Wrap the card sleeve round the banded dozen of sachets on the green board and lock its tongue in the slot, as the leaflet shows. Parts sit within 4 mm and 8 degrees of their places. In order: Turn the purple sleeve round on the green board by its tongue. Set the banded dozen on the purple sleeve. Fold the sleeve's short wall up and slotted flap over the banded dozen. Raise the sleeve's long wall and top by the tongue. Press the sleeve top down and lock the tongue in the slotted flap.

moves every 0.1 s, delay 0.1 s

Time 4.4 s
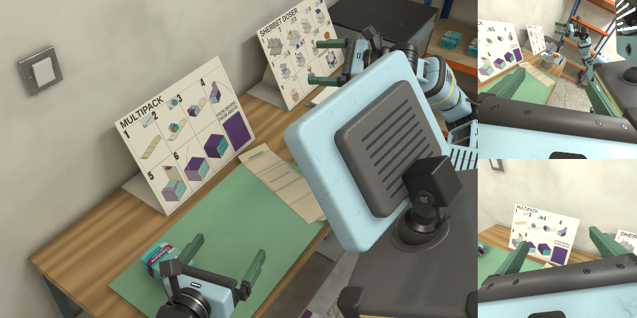C543 R550659514407519532525468591110e659698501 L499666376543509590590485458110e495734310

hold
R500497500 L500497500e500496494
R501491500e498495501 L501491500e499488483
R501484499e497489501 L501484499e500478477
R501477499e498482501 L501478499e500471477
R501472500500500501500e499475501 L500473499500500501500e499467480
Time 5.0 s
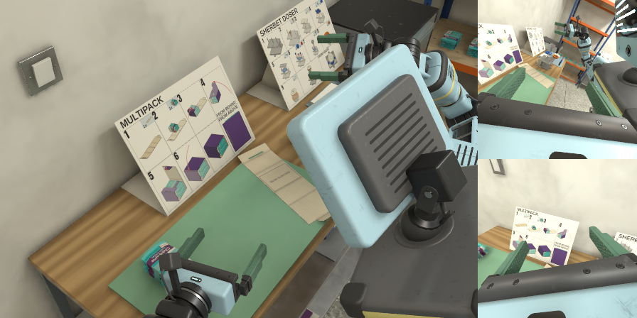C543 R550653514407519532525468591110e658695502 L500661376543509590590485458110e495728305

R500474500e500476500 L500474500e499469485
R500476500e500476500 L500475500e501471488
R500477500e500477500 L500477500e502473489
R500478500e500478500 L500478500e503474489
R500479500e500478500 L500479500e503474489
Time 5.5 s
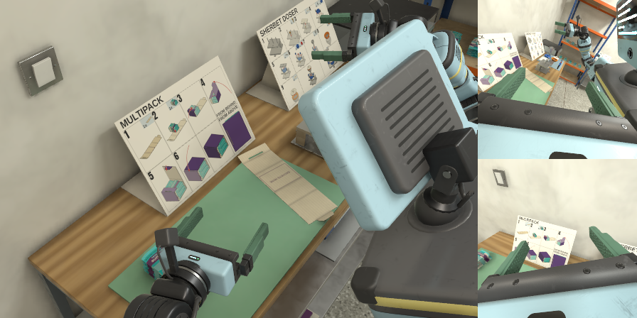C543 R550638514407519532525469591110e658680502 L500646376543510590590486458110e495709296

R500480500e501479499 L500480500e504475489
R500483500e500481499 L499483500e506477489
R499488501500500499500e499486499 L499487500e508479487
R498496501e498495499 L498496501500500499500e506487488
R498502501 Le502496493
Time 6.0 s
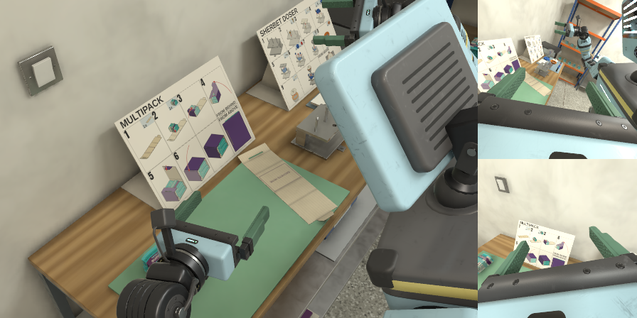C543 R550630514407519532525468591110e658672501 L500638376543510590590486458110e497698291

hold
R501498500
hold
hold
B500497492
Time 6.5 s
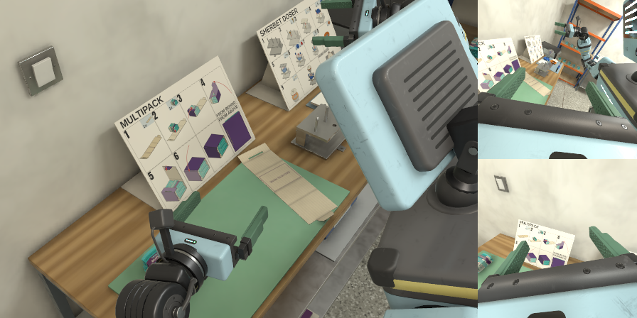C543 R550631514407519532525468591110e658672501 L499639376543509590590485458110e498697289

B500491475
B499484458
B498481451
B498482454
B499487466
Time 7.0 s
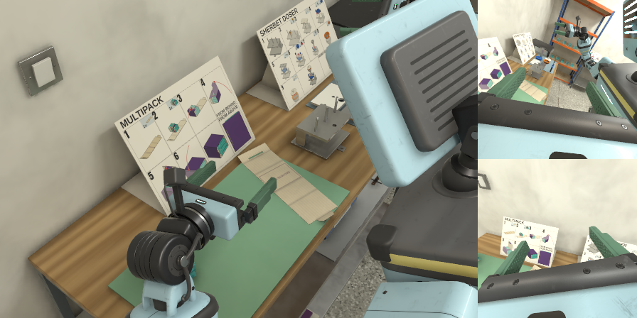C543 R577631528413519545538468587110e681672500 L507639399556510583583485446110e493697312

B500495484
hold
hold
hold
hold
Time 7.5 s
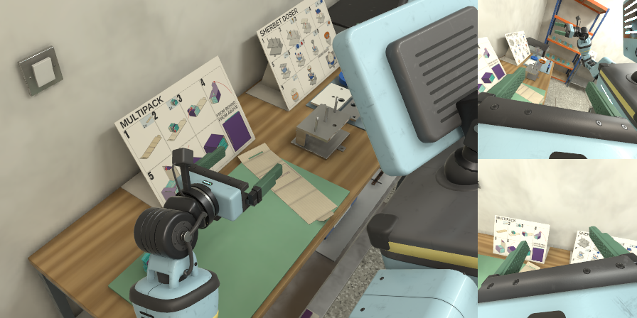C543 R581631529414519547540468586110e686672499 L508639402558509581581485444110e492697316

hold
hold
hold
R500505499499501499500 L498503501499499500500
R501512498497502498500 L496508502497497500500
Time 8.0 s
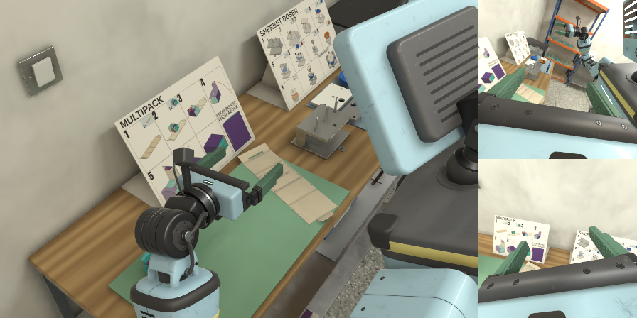C543 R581631529414519547540468586110e686672499 L508639402558509581581485444110e492697316

R501522496495503496500 L492515503494494500500
R502532494493504495492 L489521504491492500500
R502544491490506493500 L485529506488489500500
R503553489488508491500 L482535508486486500500
R503558488487508489500 L480538508485485500500
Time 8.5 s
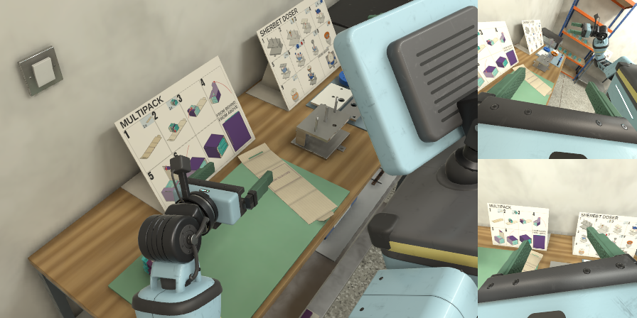C543 R582652525422537551546477586102e685680498 L502652405543525587590476463110e493696308

R503560487487508489493 L479539507484485499500
R504561487486509489500 L479540507484484499500
R504561486486509489500 L479540506484484500500
R502558483487508490500 L479539506484485500500
R499555479487508490495 L480538505484485500500
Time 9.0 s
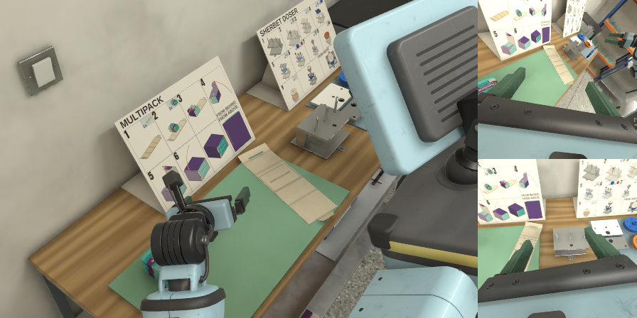C543 R584681519438561550555487583095e686684496 L492672409520548585595470494110e494693302

R496544478488507491500 L482533504486487500500
R496534478490506492500e483498510 L485528503488489500500
R494530476491506493500e472525508 L486527503489489500500
R489532470490506493500e459539506 L485530504488488500500
R486533463489506492494e451538505 L483533504486487500500
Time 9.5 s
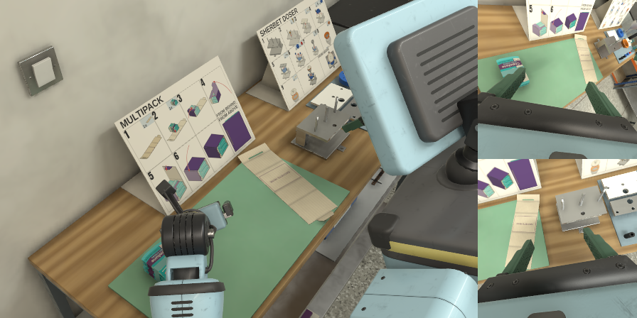C543 R582702506455578543564494577090e679685500 L483689411502567574593471524110e492691304

R483534458489506491500e447531504 L481536504485486500500
R482535455488507491500e448519504 L481538503485485500500
R481536453487508491500e450508504 L481538503484485500500
R482536454488507490496e453502504 L481538503484485500500
R483535455488507491500e455501501 L482537503484485500500
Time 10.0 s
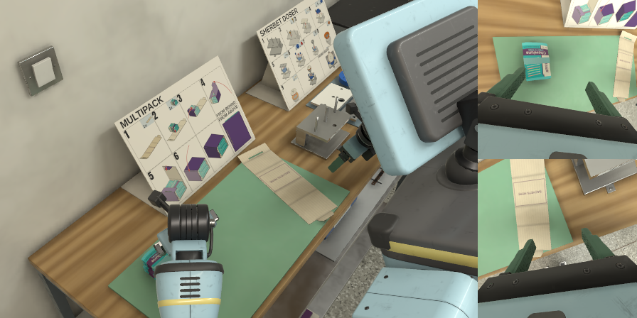C543 R572721483473592530573499568080e652698502 L472709413486585550582482554110e491693314

R484533456488507491500e458502498 L483536503485485500500
R486527462490506493500e465499498 L485530502487487500500
R488523469491505494500e472496498 L488525501489490500500
R493516479494503496500e481497499 L492518501492493500500
R496509487496502498500e489498499 L495510501495495500500
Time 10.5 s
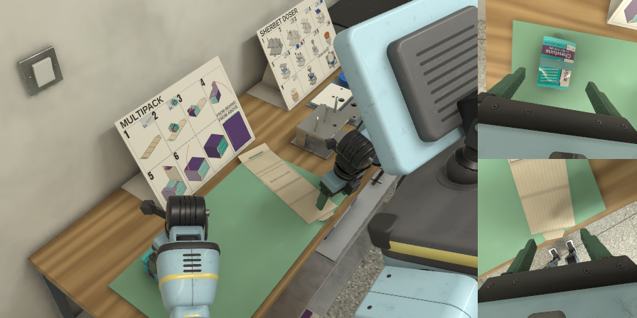C543 R564737462490598515580499559080e629698502 L464726414477595523567498575110e490695329

R498505493e495499500 L498505500
R498501498499500500500
R500500500
hold
L500501501
R500504500 L499505502
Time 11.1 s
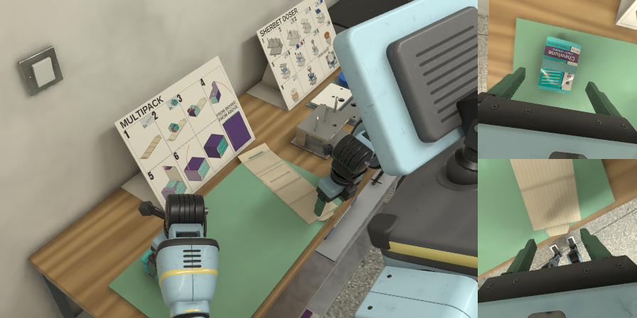C543 R564738461491599513581500559080e628697502 L463727414477595520565500576110e490695330

R499509501 L497512503
R498515502 L494523505
R497520503 L492532508
R497521503 L492533508500501500500
R498518503 L493528506
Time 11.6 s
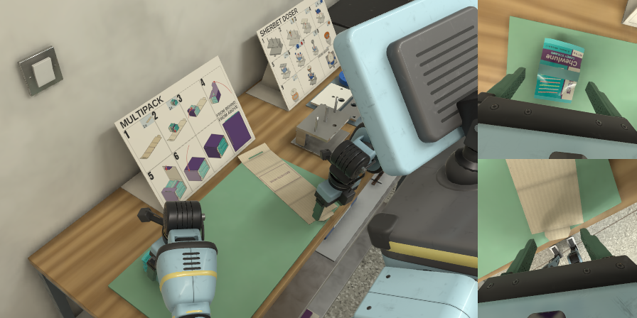C543 R563744461491599513581500559080e629700501 L461737417477595520565500576110e492698332

R499513502 L495519504
R500508501 L497511502
R499503501500500500500 L499504501
hold
hold
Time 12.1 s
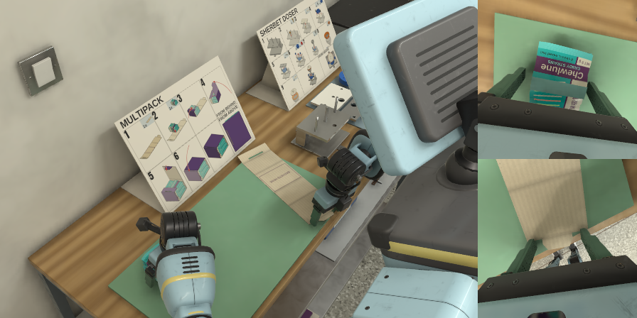C543 R562750462491599513581500559080e630702500 L459746419477595520566500575110e493701334

R500499499500500500470 L500500500500500500460
L500500500500500500460
R500500500 L500500500500500500460
L500500500500500500460
L500500500500500500490
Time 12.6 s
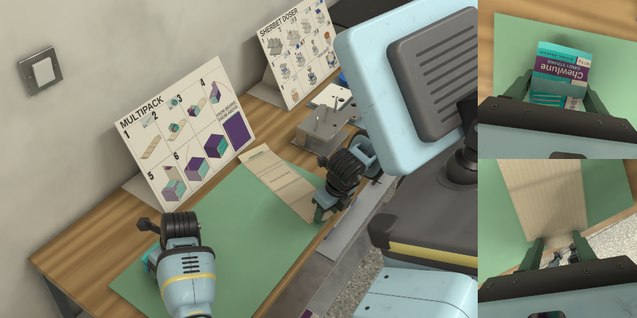C543 R562750462491599513581500559053e630702500 L459746419477595520566500575076e493701334

L500500500500500500490
L500500500500500500490
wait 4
R502500500500497500500 L500496500
R504500500500495500500 L500491500
R507500500500491500500 L502484501500503500500
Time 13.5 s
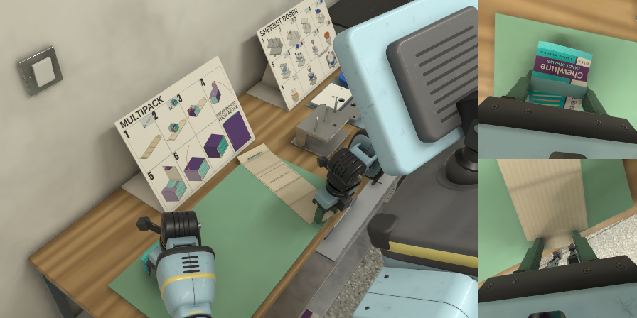C543 R563750462491599512579500561053e631701500 L459745419477595520566500575075e493701334

R510499500500486500500 L506480503500507500500
R513499500500481500500 L510481504500514500500
R514499501500477500500 L514484505500520500500
R513499503500475500500 L518489506500525500500
R511500505500475500500 L521492507500528500500
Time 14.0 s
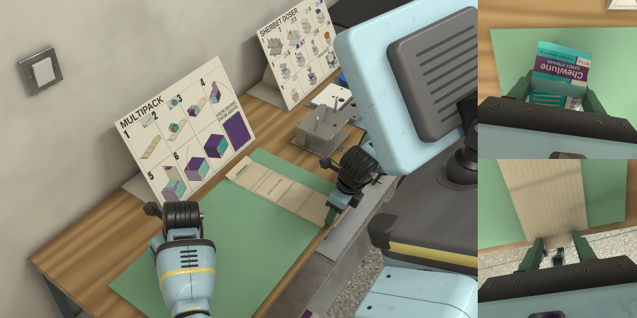C543 R570749463486599508551500586053e640697503 L465735421483595526585500553075e491697333

R509500506500474499500 L522494507500529499500
R506500507500474499500e513485506 L522494507500529499500
R502500508500474500500 L522495507500529499500
R498500509500474500500 L522495506501529500500
R495501509500474500500 L522496506501529500500
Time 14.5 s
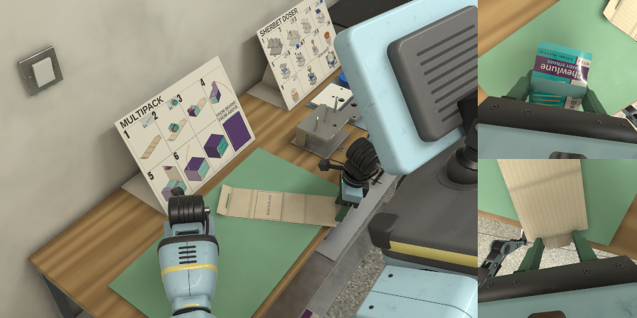C543 R572749466485599501510500600053e646691506 L476733424498595530600500507075e491695333

R492499510500474500500 L522495506500530500500
R488499509500474500500 L522497506500529499500
R485500508500474500500 L522499505500529499500
R481500506500474500500 L522500505500529500500
R478500505500474501500 L522499505500530500500
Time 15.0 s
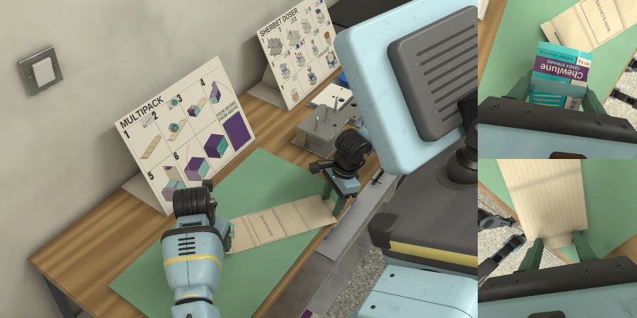C543 R566750471486599494462501592053e644688507 L488731427515595527588500453075e490694336

R476500504500474501500 L522499505500530500500
R476501503501476500500e475497499 L521500504500529500500
R477500501501479500500 L521500504500529500500
R481500500500484500500 L521500504500529499500
R488501500500489500500 L521501504500529499500
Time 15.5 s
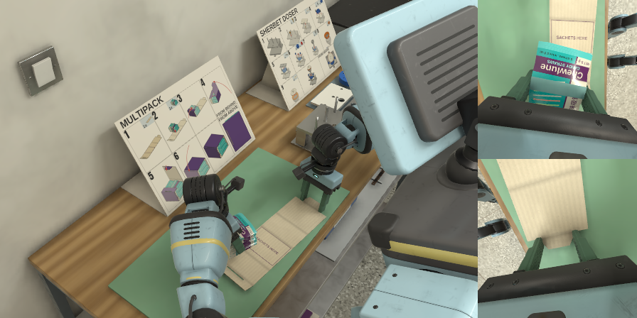C543 R553750472490599488425501566053e630687506 L501731430528595514546500411075e491692346

R492500500500493501500 L521502504500529500500
L520502504500529500500
R499500500500499500500 L521502504500529500500
L520503503500529500500
L520504504501530500500
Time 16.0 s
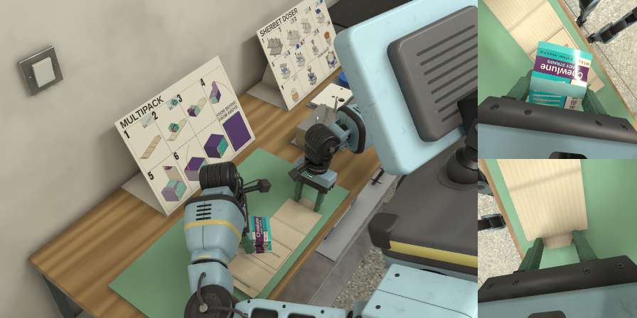C543 R551750472491599487420500560053e628687506 L511733431531595499498500400075e493691354

L519504504500529500500e505492521
L519503504500528500500e504490520
L517502503500526500500e505493518
L514502503500522500500e505492515
L509501503500515500500e503490511
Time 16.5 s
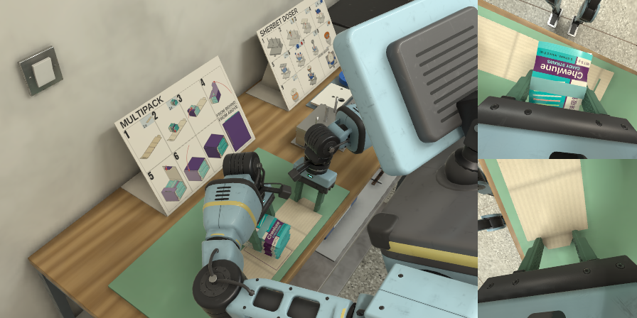C543 R551750472491599487420500561053e628688506 L521735433526595483446500416075e497687366

L506501501500509500500e501491506
L503501500500505499500e500496503
hold
hold
hold
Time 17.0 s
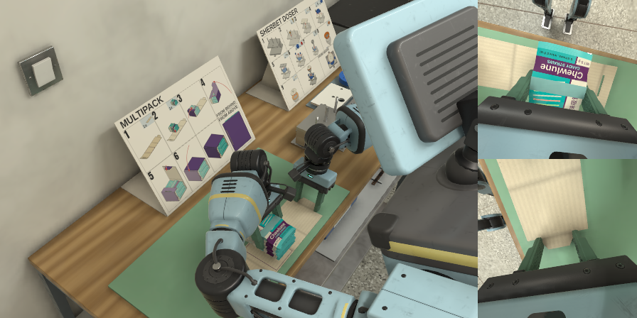C543 R551750472491599487420500561053e628688506 L523735434525595481438500421075e497684368

R500500500500500500519 L500504500
R500499500 L500509500
R501493501 L500516500
R501484501499502500495 L499520500
R500478499497508499500 L499519500
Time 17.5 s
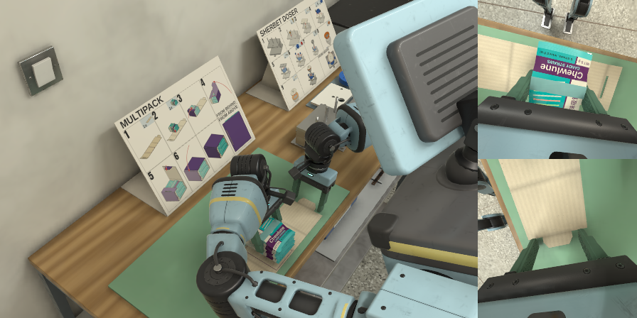C543 R551748472491599487421500561072e628687506 L523740434525595481438500421075e498686368

R498475496494513497492 L499515500
R496480493491519496500 L500510500
R493486490490524496492 L500505500
R493490488489527495500
R492490488488527495492 L500502499500500499520
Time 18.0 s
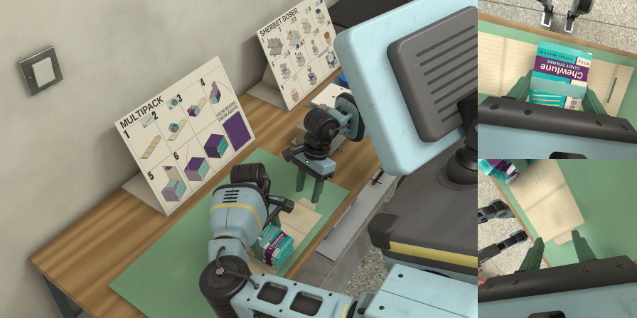C543 R549737469490597477445514582051e628685506 L523746434524595481438500421075e499689368

R492490489488527496500e500500500
R492489489488527496492 L500499500
R492488489488526496500 L498491502
R492489489488526495492 L495481504
R491489489488527495500 L491468506499498500500
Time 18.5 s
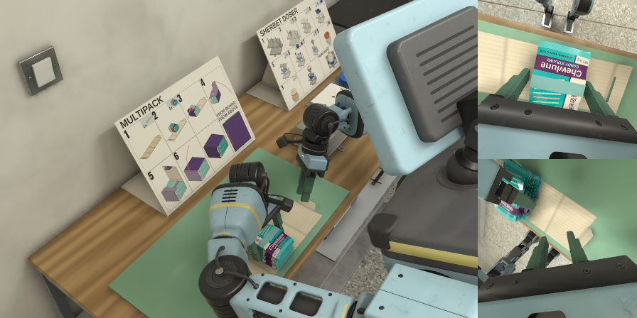C543 R545731463483591462493537593028e628686506 L522744434525595481438501421095e498689368

R491489489488527495492 L490461506498495500500
R491489489488527496500 L492467502496489499500e494476502
R491490490489526496495 L496480496494482497496e493483496
R492492491490522496500 L498491492493476496500e493495490
R492494491492517497500 L500497490492473496500
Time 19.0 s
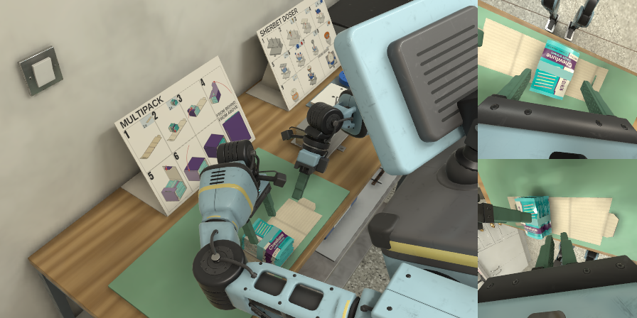C543 R540726457470584455539554575014e629687506 L518729435532593481456496410091e496679369

R493497492495510498500 L501500489491472496500
R494499493498504500500 L501500489491472497500
R495501494 L501500489492472497500
R496502494500500500500 L501499490492474496500
R497502495 L501499494495483497500
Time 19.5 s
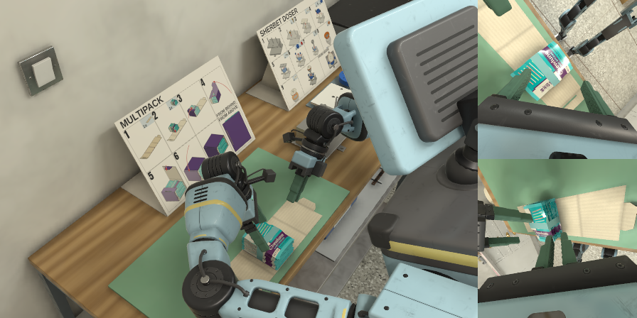C543 R537725453466582454549557565014e628689505 L519728429546588487506483402091e492682360

hold
R500500501 L500500500
hold
hold
hold
R498501497 L500500496496488499497
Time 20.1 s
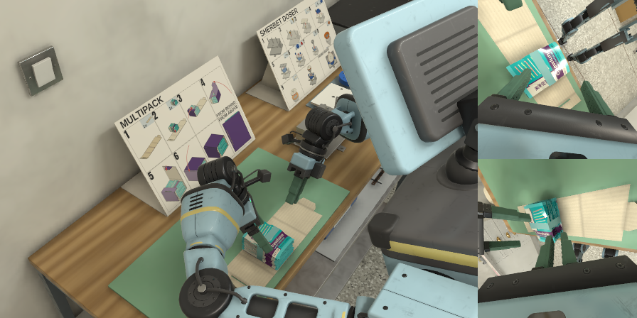C543 R536725453466582454549557565014e627689505 L519728428549586489515479403091e491683356

R496502495 L500500492493476497500
R495502493 L500500490492472496500
R495502493 L500500490492472496500
R495502493 L500499491491472496500
R495502494 L500500491491471496496
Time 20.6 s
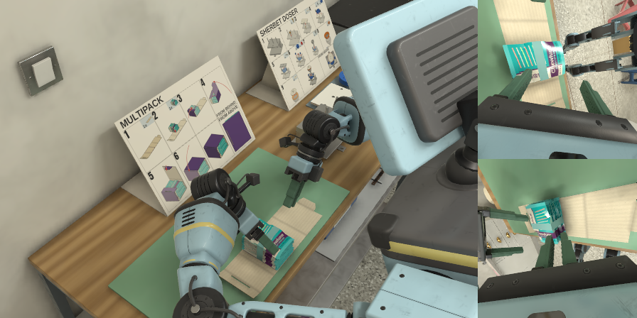C543 R534726450466582454549557565014e623690504 L519728424556583501552466422088e488685344

R495502493 L500500491492472496500
R495502493 L499500490492472496500
R495502494 L499500490491472496500
R495502494 L498500491491472496500e497496474
R495502493 L498500491492472496500
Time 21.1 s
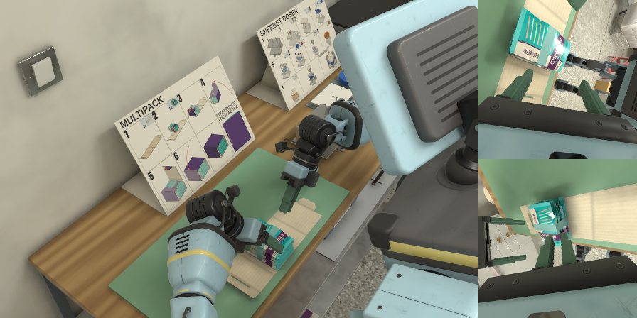C543 R531727446466582454549557565014e620692502 L518728418556580518580452465084e487685330

R495502494 L498500490492472497497
R495502494e494498498 L498500490491472497500
R496502494 L497501490491472496500
R496502494 L497501490491472496500
R495503493 L498501490492472496500
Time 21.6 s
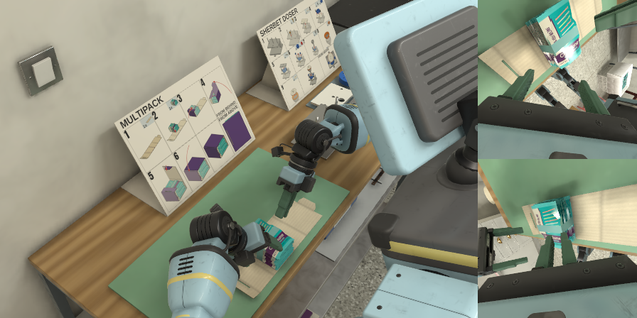C543 R529728443466582454549557565014e617691501 L517728414549581532583445512081e487683319

R495502493 L497500490492471496500
R495502493 L496502489492472496489
R495502494 L494507486495476494500
R495502494 L491514482499481492460
R495502493 L486522478506489490462
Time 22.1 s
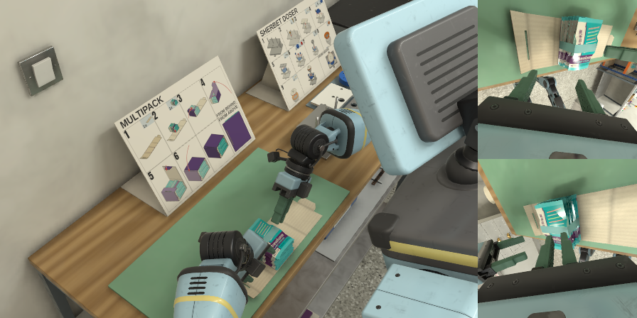C543 R526729440466582454549557565014e614693499 L515729408537582543559444557070e488681307

R495502493 L482528475512495489466
R496502494 L484525479512498491500
R496502495 L489517486508500494500
R497502496 L494508494504500497500
R498501498
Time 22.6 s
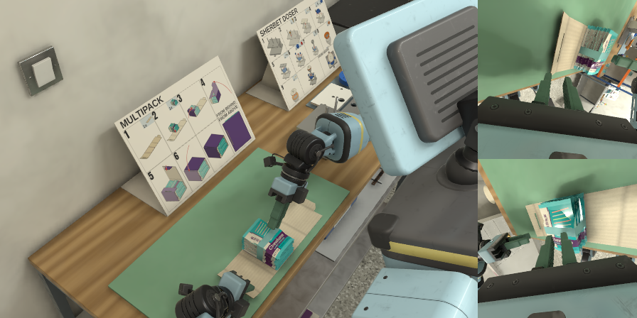C543 R523731436466582454549557565014e610694497 L507742397545567559542426553022e496685290

hold
hold
R500505500 L505508503
R500511501500500499500 L508514506500500499500
R500511500 L508512508
